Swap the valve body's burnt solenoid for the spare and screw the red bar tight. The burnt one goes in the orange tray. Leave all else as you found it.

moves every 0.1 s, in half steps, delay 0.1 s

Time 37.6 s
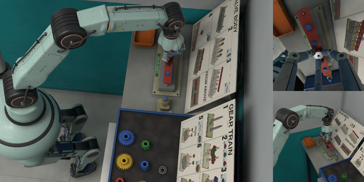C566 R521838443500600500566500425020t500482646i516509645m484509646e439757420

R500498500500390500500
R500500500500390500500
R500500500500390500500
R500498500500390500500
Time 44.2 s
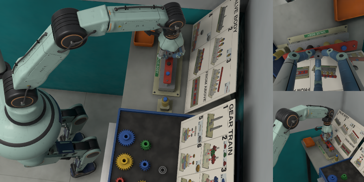C566 R521838443499600500568500574020t500482646i515509646m483508646e439757420

R502500499499390498500
R500498500499390498500
R500498500500392500500t500511495i487490492m515494492
R500500500500392500500
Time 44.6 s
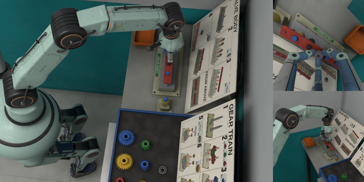C566 R521838443500600500491500600020t500482646i515509646m484508646e438757420

R500498500500392500500
R500498500500390500500
R500500500500390500500
R500498500500390500500
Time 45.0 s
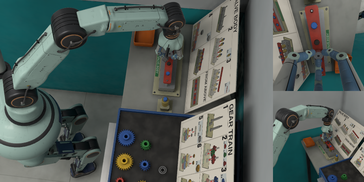C566 R521838443500600500421500561020t500482646i516509646m484509646e439757420

R500498500500398500500
R500500500500436500500
hold
hold
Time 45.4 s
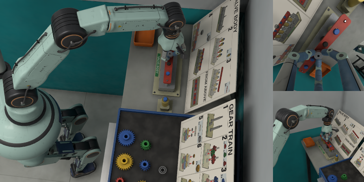C566 R521838443500600500400500497020t500482646i516508646m485509645e439757420

hold
R500498500
R500494500
R500490500
R500490500
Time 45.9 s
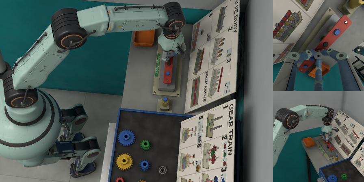C566 R521837443500600500400500497020t500482646i516508646m485509645e438757420

R500492500
R500492500
R500492500
hold
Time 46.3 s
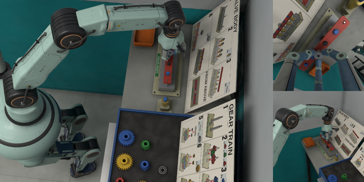C566 R521835443500600500400500497019t500482646i516508646m485509645e438757420

Rm512492493
hold
hold
hold
